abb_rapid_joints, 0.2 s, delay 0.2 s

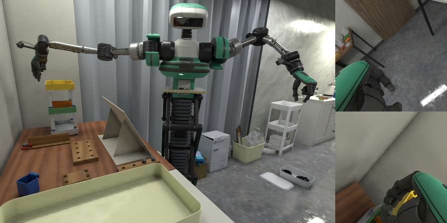R joints 113 105 -97 48 -139 85 -109, 64 -892 378, 0 0 -100, -64 -77 0, 14, tips 15 31 124, 23 60 125, 6 61 125, -10 43 56, -22 42 51. L joints 37 123 -59 119 79 -32 43, 341 534 345, 0 -1 -100, -91 -40 0, 11, tips 15 -28 124, 16 -65 125, 6 -43 74, -10 -41 66, -21 -39 60. Torso joints 414. Base. Camera 1199 -126 479, -97 2 -25, 1 100 4
T_ROB_R: MoveAbsJ [112.8,104.9,-96.5,47.5,-139.3,85.2,-109.2], vmax, fine, tool0;
T_ROB_R: g_MoveTo 14.4;
T_ROB_R: Set_thumb [15.0,31.4,124.1];
T_ROB_R: Set_index [23.2,60.4,125.2];
T_ROB_R: Set_middle [6.2,61.1,124.7];
T_ROB_R: Set_ring [-10.1,43.3,55.7];
T_ROB_R: Set_little [-22.0,41.8,50.8];
T_ROB_L: MoveAbsJ [37.0,123.1,-58.9,119.3,79.4,-31.7,43.3], vmax, fine, tool0;
T_ROB_L: g_MoveTo 11.2;
T_ROB_L: Set_thumb [15.4,-28.2,124.1];
T_ROB_L: Set_index [15.5,-65.4,125.0];
T_ROB_L: Set_middle [6.4,-43.5,74.3];
T_ROB_L: Set_ring [-9.7,-40.6,66.1];
T_ROB_L: Set_little [-20.9,-38.8,59.8];
Set_torso [414.5];
Set_base [0.0,0.0,0.0];

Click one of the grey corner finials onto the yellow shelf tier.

T_ROB_R: MoveAbsJ [108.7,113.1,-83.5,45.2,-140.8,77.6,-128.2], vmax, fine, tool0;
T_ROB_R: g_MoveTo 0.3;
T_ROB_R: Set_thumb [17.0,46.7,119.6];
T_ROB_R: Set_index [22.1,52.3,122.6];
T_ROB_R: Set_middle [6.0,54.2,121.3];
T_ROB_R: Set_ring [-10.2,43.5,55.5];
T_ROB_R: Set_little [-21.3,41.0,51.4];
T_ROB_L: MoveAbsJ [36.7,122.6,-59.3,119.2,78.4,-31.4,44.0], vmax, fine, tool0;
T_ROB_L: g_MoveTo 11.7;
T_ROB_L: Set_index [15.4,-65.3,124.9];
T_ROB_L: Set_middle [6.4,-43.7,74.0];
T_ROB_L: Set_ring [-9.7,-40.7,66.1];
T_ROB_L: Set_little [-20.7,-38.8,59.8];
Set_torso [418.3];
